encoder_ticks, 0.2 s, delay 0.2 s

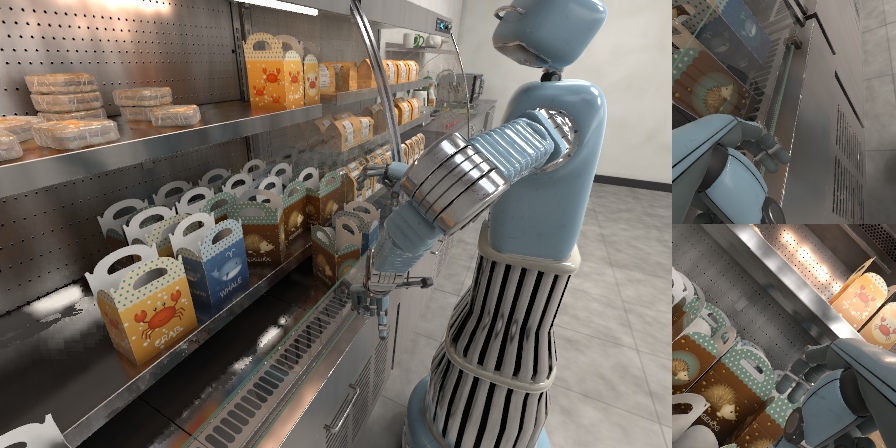R joints 25 7 -68 136 -55 -104 44, 390 44 1010, 47 -9 -88, 88 4 47, 92, tips 16 35 127, 25 144 128, 7 143 127, -10 63 72, -21 61 63. L joints 52 90 -101 122 50 -12 9, 304 266 769, -19 26 -95, -54 78 32, 108, tips 16 -24 127, 25 -154 127, 6 -155 127, -9 -63 72, -20 -61 63. Torso joints 413. Camera 111 884 1354, 39 -81 -44, -90 -44 0
2332,2131,1273,3595,1425,867,2547,92,16,35,127,25,144,128,7,143,127,-10,63,72,-21,61,63,2634,3069,899,3431,2619,1911,2153,108,16,-24,127,25,-154,127,6,-155,127,-9,-63,72,-20,-61,63,413

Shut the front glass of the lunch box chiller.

2332,2131,1273,3594,1426,869,2547,92,16,34,126,25,144,128,7,144,127,-10,63,71,-20,61,62,2515,3116,827,3336,2552,2225,2082,108,16,-24,127,25,-154,127,7,-155,127,-9,-63,71,-20,-61,63,412
